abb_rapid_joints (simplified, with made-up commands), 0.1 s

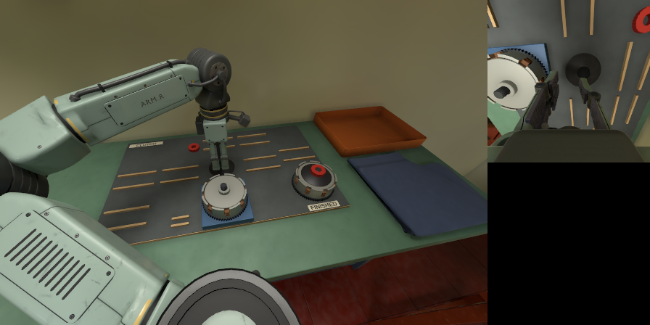R joints -60 111 74 116 -116 -95 -145, 628 -19 936, -1 0 -100, 100 -8 -1, 36. Torso joints 582. Base. Camera 235 -15 1313, 69 -13 -71, -18 -98 0
MoveAbsJ [-60.3,110.5,73.8,115.6,-116.1,-95.1,-144.6], v10, fine, tool0;
g_MoveTo 36.4;
Set_torso [582.2];
Set_base [0.0,0.0,0.0];

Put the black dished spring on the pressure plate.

MoveAbsJ [-60.0,108.9,76.6,117.0,-112.9,-92.7,-149.9], v200, fine, tool0;
g_MoveTo 35.9;
Set_torso [581.3];
